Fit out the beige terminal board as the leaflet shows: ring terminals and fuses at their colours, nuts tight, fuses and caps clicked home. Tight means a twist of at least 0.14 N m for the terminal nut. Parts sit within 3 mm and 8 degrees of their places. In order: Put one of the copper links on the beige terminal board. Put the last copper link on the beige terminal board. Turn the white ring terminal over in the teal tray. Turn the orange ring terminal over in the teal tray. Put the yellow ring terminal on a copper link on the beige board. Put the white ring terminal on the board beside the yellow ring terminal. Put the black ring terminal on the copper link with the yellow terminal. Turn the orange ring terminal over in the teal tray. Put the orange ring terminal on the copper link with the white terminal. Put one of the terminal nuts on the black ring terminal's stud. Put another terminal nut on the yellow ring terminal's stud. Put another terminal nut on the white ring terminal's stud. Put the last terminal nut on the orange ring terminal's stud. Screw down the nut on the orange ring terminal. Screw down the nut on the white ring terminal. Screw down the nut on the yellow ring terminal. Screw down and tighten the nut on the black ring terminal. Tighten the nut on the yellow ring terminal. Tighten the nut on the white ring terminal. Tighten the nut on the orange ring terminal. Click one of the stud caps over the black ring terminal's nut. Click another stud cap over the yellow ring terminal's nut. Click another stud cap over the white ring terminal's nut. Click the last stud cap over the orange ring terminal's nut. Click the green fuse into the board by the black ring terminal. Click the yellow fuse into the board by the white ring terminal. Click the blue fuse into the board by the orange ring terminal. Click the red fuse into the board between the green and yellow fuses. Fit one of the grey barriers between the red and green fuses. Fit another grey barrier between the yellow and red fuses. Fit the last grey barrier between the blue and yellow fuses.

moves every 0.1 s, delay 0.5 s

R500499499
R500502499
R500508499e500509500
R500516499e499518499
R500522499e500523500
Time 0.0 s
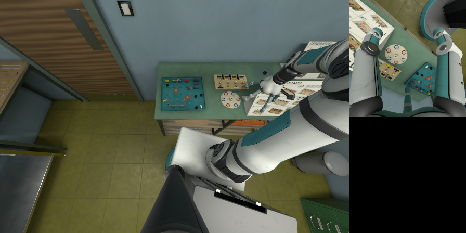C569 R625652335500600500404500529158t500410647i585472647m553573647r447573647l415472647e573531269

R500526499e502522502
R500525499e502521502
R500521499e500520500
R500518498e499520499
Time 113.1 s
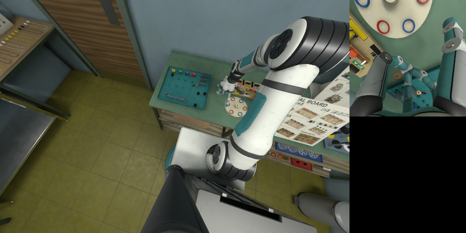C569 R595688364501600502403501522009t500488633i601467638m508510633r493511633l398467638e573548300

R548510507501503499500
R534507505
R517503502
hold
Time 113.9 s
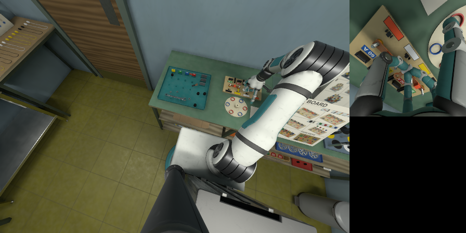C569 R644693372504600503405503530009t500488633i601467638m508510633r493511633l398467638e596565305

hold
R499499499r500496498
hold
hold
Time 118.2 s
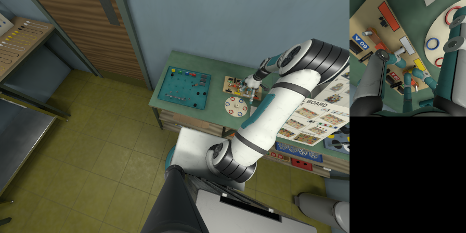C569 R634692374503600504402502519022t500481633i613463629m511515632r489515632l389464631e592563306

R440499512499479501500
R441499512499479501500
R441499512500479501500
R441499511500479501500
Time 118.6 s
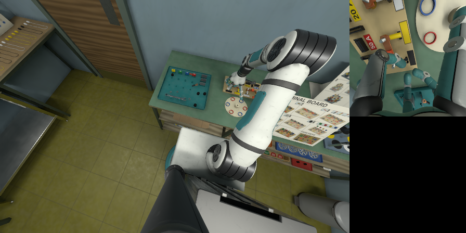C569 R608691379502600503401503487022t500481633i613463629m511515632r489515632l388464630e580558309

R441499511499479501500
R441499511499479501500
R442499511500479501500
R446499510500481501500
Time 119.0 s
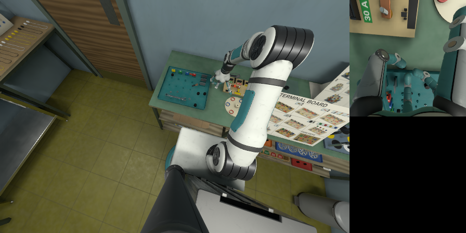C569 R583691385502600502410502457022t500481633i613463629m511515632r489515632l388464630e568557312

R457499508500485501500
R470499506500489501500
R485498503500494501500
hold
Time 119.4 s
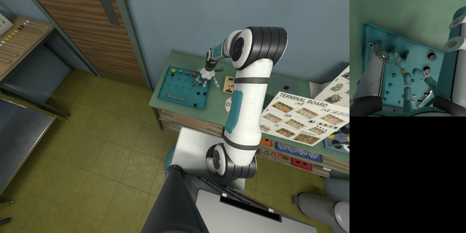C569 R557691390501600501428501431022t500481633i613463629m511515632r489515632l388464630e555559314

hold
hold
hold
hold
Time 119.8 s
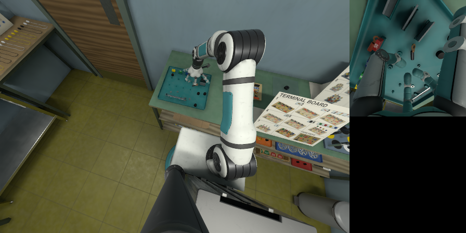C569 R538691394501600500446501416022t500481633i613463629m511515632r489515632l388464630e547562316

hold
R502499499
hold
hold
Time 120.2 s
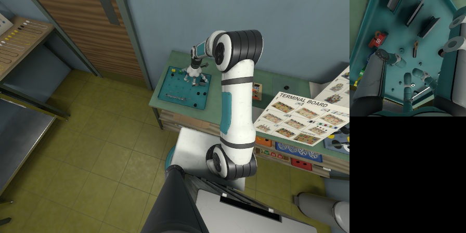C569 R536691395500600500448500415022t500481633i613463629m511515632r489515632l388464630e546563316

hold
R503506491
R505514483
R507519480
R506519482
R504518488
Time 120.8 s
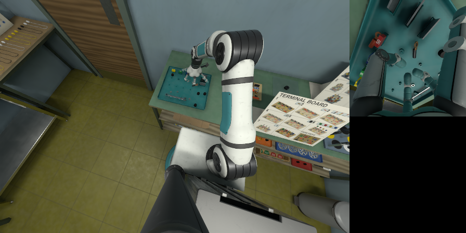C569 R537691395500600500448500415022t500481633i613463629m511515632r489515632l388464630e546563316

R502514495
R501508498
R500503499
R500501500
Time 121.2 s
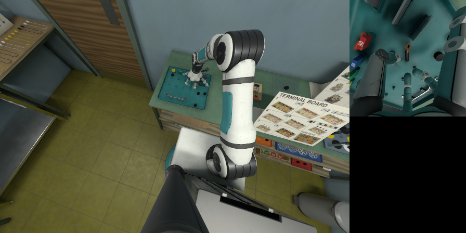C569 R539697389500600500448500415022t500481633i613463629m511515632r489515632l388464630e547562316

R499500502
R498500503
R498500503
hold
